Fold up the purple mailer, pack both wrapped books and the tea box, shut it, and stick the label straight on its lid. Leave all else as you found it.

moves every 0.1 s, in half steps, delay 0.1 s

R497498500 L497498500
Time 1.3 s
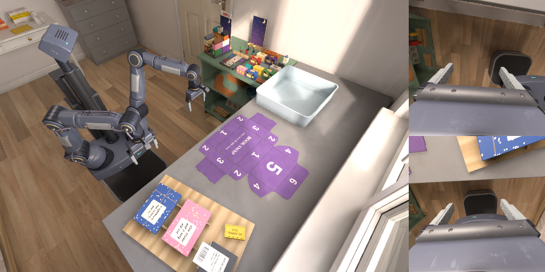C551 R425698380500600500432500427110e347643390 L482712479500600500432500427110e407641500

R497496500 L497496500
R497490500e500490500 L497488500e500490500
R497478500e500478500 L497478500e500478500
R497468500e500466500 L498466501e500466500
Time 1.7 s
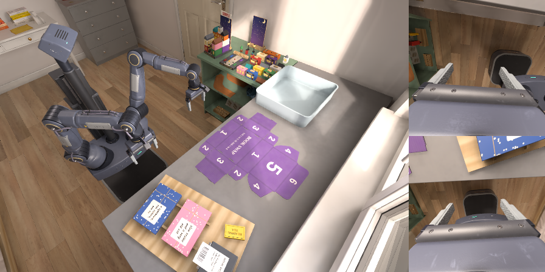C551 R425697380500600500432500427110e347642390 L482710479500600500432500427110e407640500

R498460501e500462500 L498460501e502460499
R498450501e502456499 L497450500e500456500
R497440500e500454500 L497440500e500454500
R496448498e500456500 L498446501e500456500
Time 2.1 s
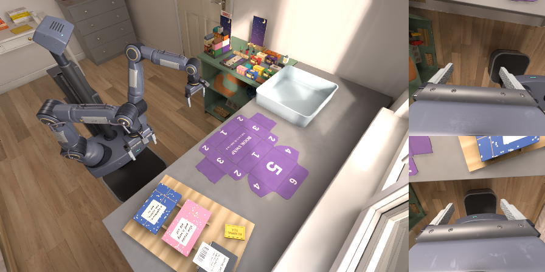C551 R425688380500600500432500427110e347634390 L482702479500600500432500427110e407633500

R497454500e501456502 L499452498e500456500
R497454500e501456502 L496454498e500456500
R497454500e500456500 L497454500e500456500
R497454500e502456499 L497454500e500456500
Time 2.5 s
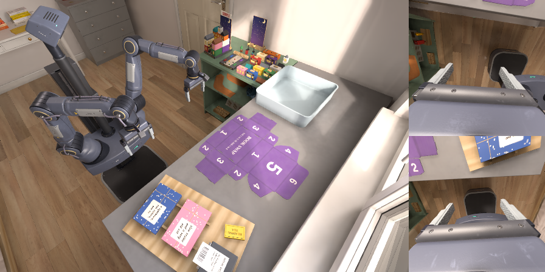C551 R425678380500600500432500427110e347625391 L482692479500600500432500427110e407623500

R497454500e502456499 L497454500e502456499
R497456500e500456500 L497456500e500456500
R497454500e500456500 L497452500e500456500
R497456500e500456500 L497456500e500456500
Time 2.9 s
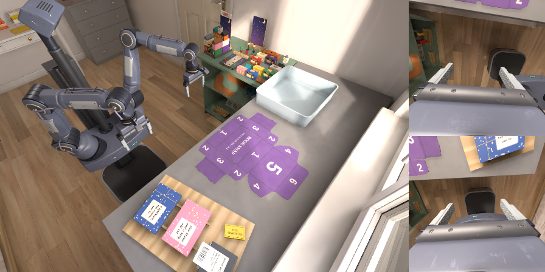C551 R425668380500600500432500427110e347614390 L482681479500600500432500427110e407612500

R498456501e500456500 L497454500e500456500
R497454500e500456500 L497454500e500456500
R497456500e500456500 L498456501e500456500
R497454500e500456500 L497454500e500456500
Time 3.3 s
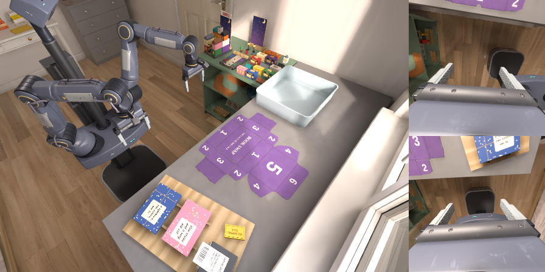C551 R425660380500600500432500427110e347607390 L482674479500600500432500427110e407605500

R497456500e500456500 L497454500e500456500
R497456500e500458500 L497454500e500456500
R497456500e500456500 L497456500e500456500
R496454501e500454500 L497454500e500454500
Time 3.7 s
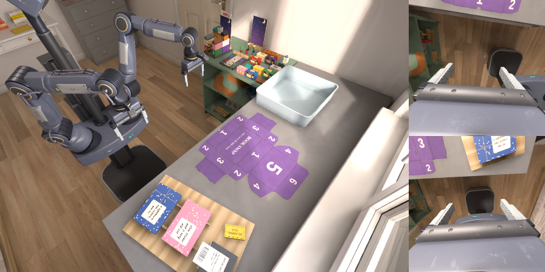C551 R425651380500600500432500427110e347598390 L482665479500600500432500427110e407596500

R496454501e500454500 L497452500e500454500
R497456500e500456500 L496456501e500456500
R497462500e500456500 L497462500e502456499
R497474500e500464500 L497474500e502464499
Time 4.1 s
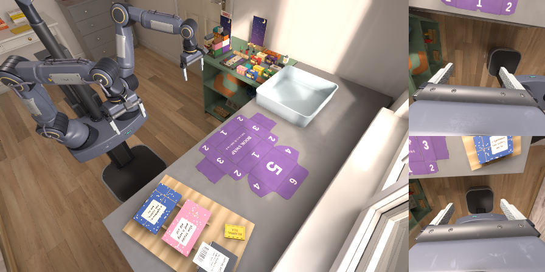C551 R425641380500600500432500427110e347587391 L482655479500600500432500427110e407585500

R497486500e500480500 L497486500e502480499
hold
hold
hold
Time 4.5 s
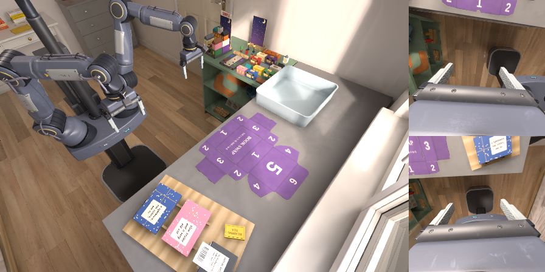C551 R425640380500600500432500427110e347584391 L482654479500600500432500427110e407582500

hold
L497496500
B501502500
B504508501
B508516503
B513526504
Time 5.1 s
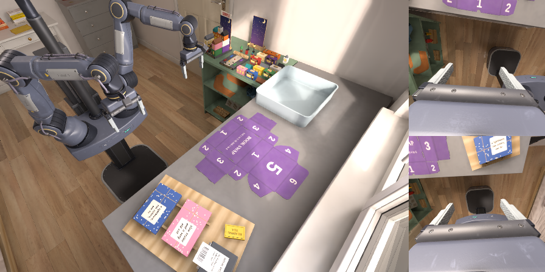C551 R426640381500600500432500427110e350584392 L483653480500600500432500427110e410582501

B517535505
B521543506
B524549507
B528555508
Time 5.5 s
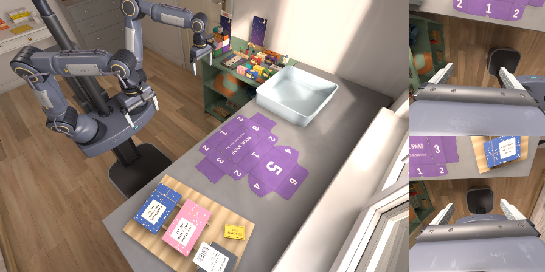C551 R440640387500600500433500426110e363584396 L496653487500600500433500426110e422582506

B530559509
B532563510
B532566510
B532566509
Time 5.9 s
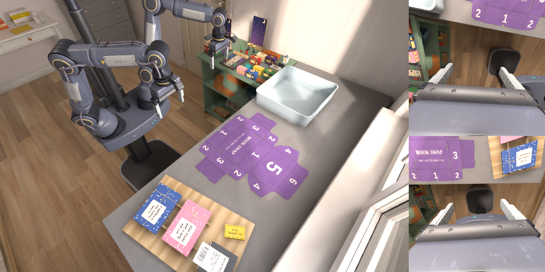C551 R467640398500600500435500424110e389584406 L520653499500600500435500424110e445582517

B532565509
R496498501 B531563509
B530560509
B527555508
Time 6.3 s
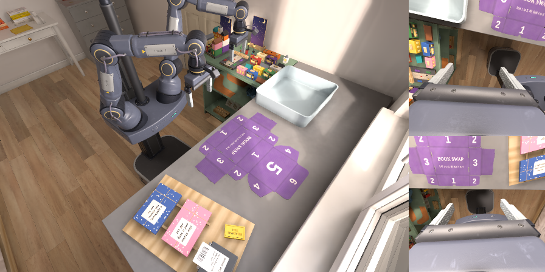C551 R496640413500600500437500423110e418584418 L547654515500600500437500423110e471582531

B525549508
B521543507
B518535505
B513526503
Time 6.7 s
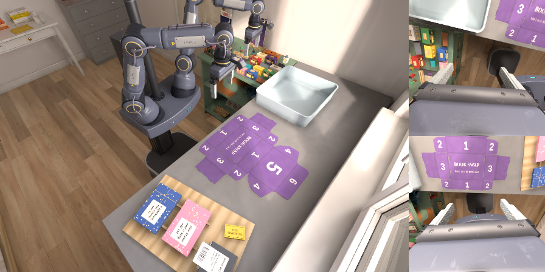C551 R519640425500600500439500421110e440584428 L567653528500600500438500421110e491582542

B509518503
B504509502
hold
hold
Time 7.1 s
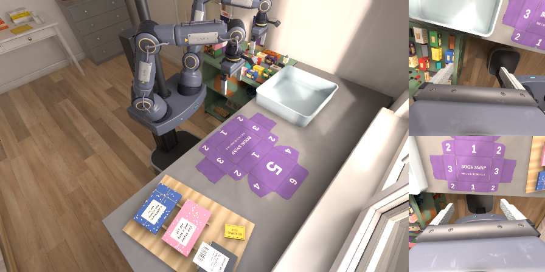C551 R527640429500600500439500421110e449584432 L575653533500600500439500421110e498582546

hold
hold
R498526478500502500460 L507522468500502500460
R494554455500502500460 L514546432500502500460
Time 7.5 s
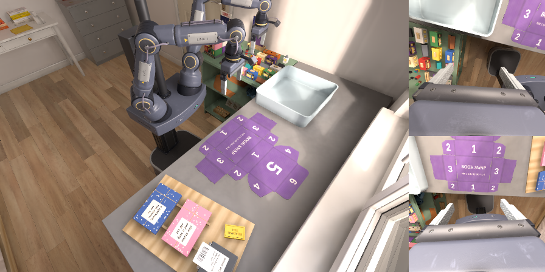C551 R527640429500600500439500421110e449584432 L575653533500600500439500421110e499582546

R492580434500504500460 L519566404500504500460
R491586430500504500500 L521570400500504500500
R491590427500504500460 L523572396499504498500
R491592427499504498460 L522572394499504498460
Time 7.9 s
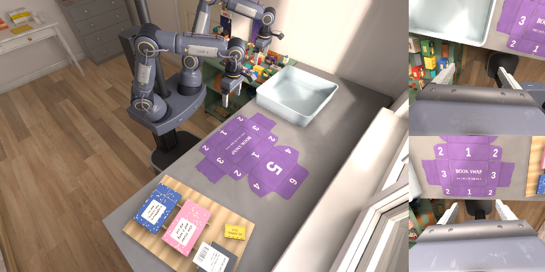C551 R527654418499600500437500422080e450585427 L579665516499600500437500422095e509585542

R493592428499504498460 L522572394499504498460
R491592427500506500460 L523574393500506500460
R493590425500506500460 L524574394499506498460
R493592425500504500471 L524574394499504498463
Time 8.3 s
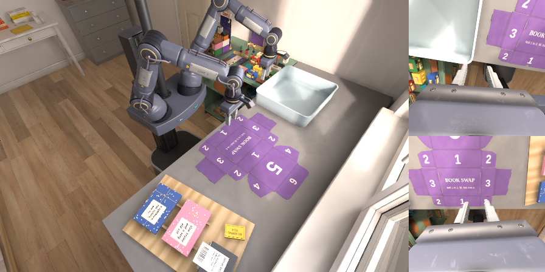C551 R526673403500600500435500424029e454589421 L585681495499600500435500424037e524590532

R491592427499504498500 L523572396499504498500
R493592425499504498500 L523572396
R493590428499504498500 L523572396499504498500
R494590427500504500500 L524574394499506498500
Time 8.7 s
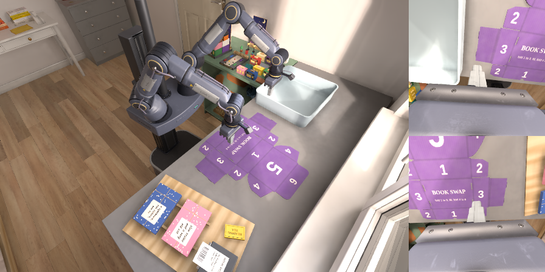C551 R525692388500600500432500426000e461596413 L590696474499600500433500426000e537600518

R493592428500504500500 L524574397
R494594430499504498500 L524576397500504500500
R494596440499504498500 L520582405499504498500
R493596451499504498500 L518588418499504498500
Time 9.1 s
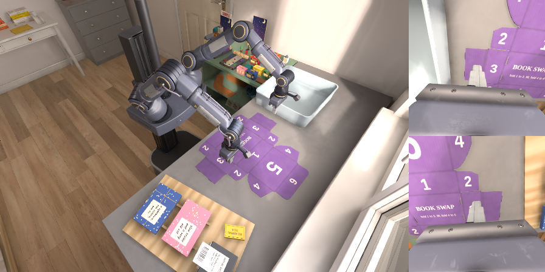C551 R525714371500600500430500428000e470611401 L597714449499600500430500429000e548621496

R496584470 L511584447
R497564487 L505570475
R499536498 L502542493
hold
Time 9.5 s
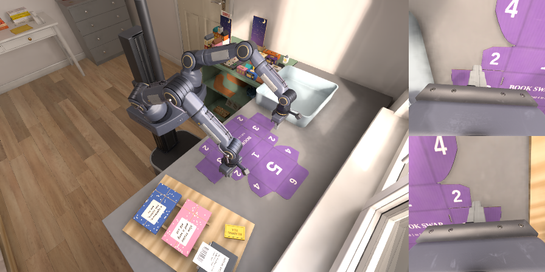C551 R524730366500600500429500429000e474619397 L599729440499600500429500429000e550633489

hold
hold
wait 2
R497496500 L497496503
hold
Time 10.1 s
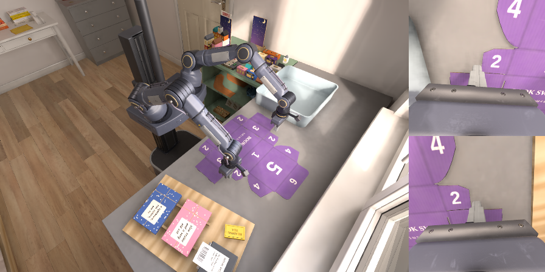C551 R524731365500600500429500429000e474620397 L599731439500600500429500429000e551634489

L497496503
hold
hold
R501518502 L503520497
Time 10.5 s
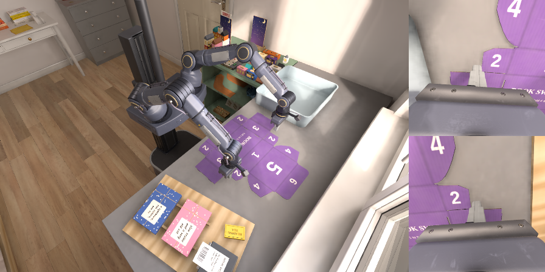C551 R524731365500600500429500429000e474620397 L599731440500600500429500429000e551633489

R506538501503502500500 L507538496500502500500
R504542499 L506542498
R502528499500500500500 L502526499
R501512504 L493512498
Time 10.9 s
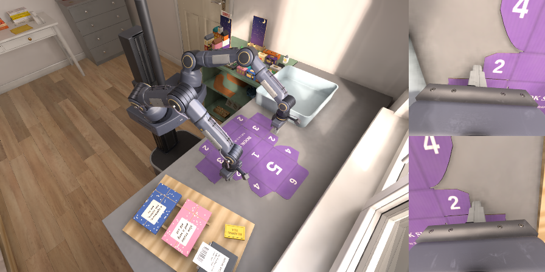C551 R525737365500600501429500430000e476625396 L600737439500600500429500430000e552639487

R505504509 L492502496
R507502512 L488502492
R511498514 L487498490
R510486512 L487486490
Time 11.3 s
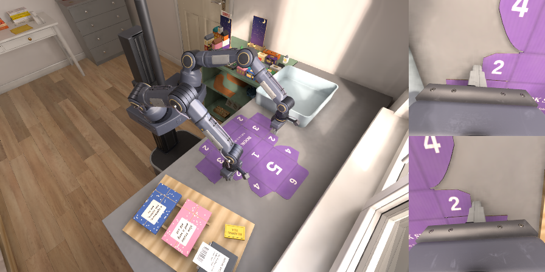C551 R526738366500600500429500430000e477626397 L599738438500600500429500430000e551639486

R506472508 L489472493500500500500
R509460511 L487460490
R511458517 L481458487
R517458520 L480460482
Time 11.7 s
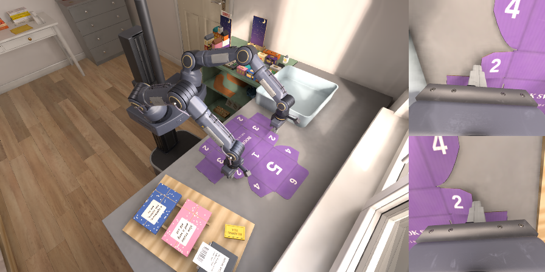C551 R527733367499600500429499430000e477623398 L598733437501600501429501430000e550636486

R515466519 L480466482
R501484504 L495484497
R485508489 L511508514
R476532481 L521532522
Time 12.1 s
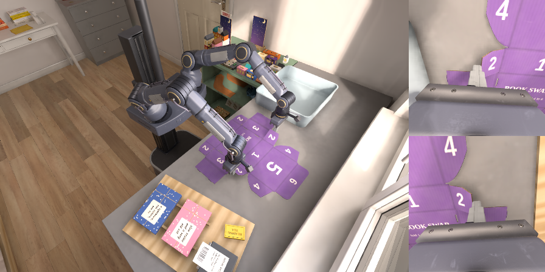C551 R528728368499600500429499430000e476620400 L597728436500600501428501430000e549632486

R483542486502500499500 L514542517498500501500
R491540495505500493500 L505538509494500505500
R498528501511500488500 L498528501490500510500
R504512507514500486500 L492512494487500513500
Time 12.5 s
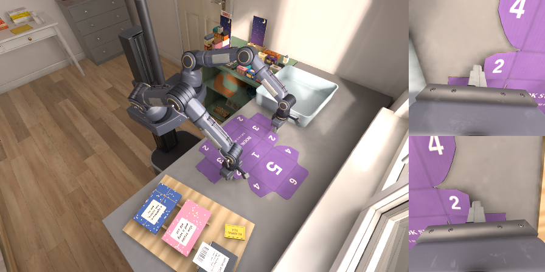C551 R525736366502600503429503430000e475624395 L600736439498600498429497430000e552638488

R509498511513500484500 L485500489486500514500
R514482514513500484500 L483482488486500514500
R517468517514500486500 L481466487486500514500
R521462522513500487500 L476462481486500514500
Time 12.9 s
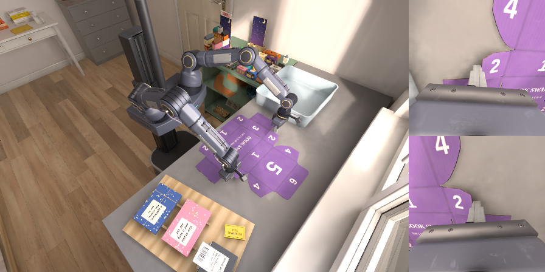C551 R528734368513598513430519431000e469624389 L597734437487598487430482431000e554640493

R524464527511500488500 L472464476489500512500
R532470536 L463472468494500508500
R541476544505500496500 L456478459
R545486546 L452486457
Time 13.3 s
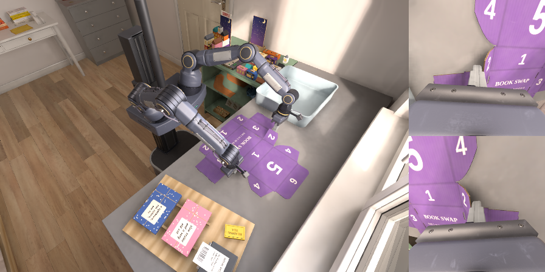C551 R532728372518597518431526432000e467621389 L593728432482597482431475432000e554638494

R545490546 L452488457
R544498547 L449498457
R545506546 L452508457
R541520544 L454520460e494516477
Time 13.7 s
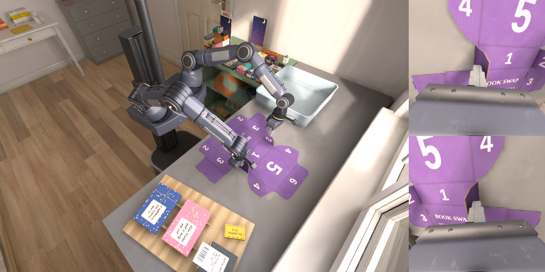C551 R541727381518597519431526432000e472622394 L583727423482597482431475432000e551634489

R539528541 L458528462e492520475
R530534533 L467534473e497526477
R519532520 L478532482
R508522509 L488522492
